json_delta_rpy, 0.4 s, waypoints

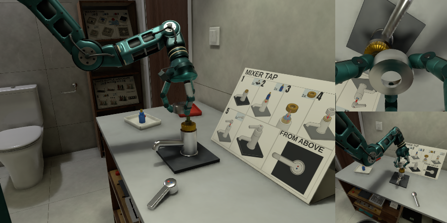R 432 -302 989, 0 0 -100, 36 93 0, 46, tips 0 -34 152, 29 17 152, -23 13 149. Camera -126 -830 1229, 65 70 -31, 72 -69 -4

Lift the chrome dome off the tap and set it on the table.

{"arm": {"position": {"x": -29.8, "y": 80.1, "z": -29.4}, "rotation": {"roll": 0.1, "pitch": 0.2, "yaw": 0.1}, "grip": 0.21, "thumb": {"thumb_x": 0.0, "thumb_y": 27.0, "thumb_z": -11.8}, "index": {"index_x": -34.4, "index_y": -19.7, "index_z": -19.7}, "middle": {"middle_x": 24.7, "middle_y": -14.8, "middle_z": -14.6}}}
